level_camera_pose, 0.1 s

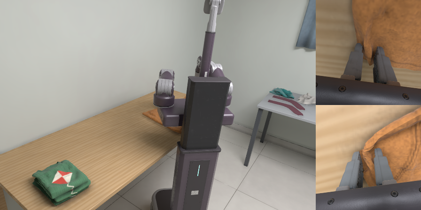R 356 906 1813, 2 100 -2, -70 1 -72, 23. L 93 903 1975, -16 97 16, -70 0 -72, 22. Base. Camera 920, 3 41 91, 100 -7 0
R589726703502600498430501428023 L523726744484597516430500428022 B500500500

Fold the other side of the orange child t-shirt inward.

R588727702503600498430500428017 L523727743484597516430500428017
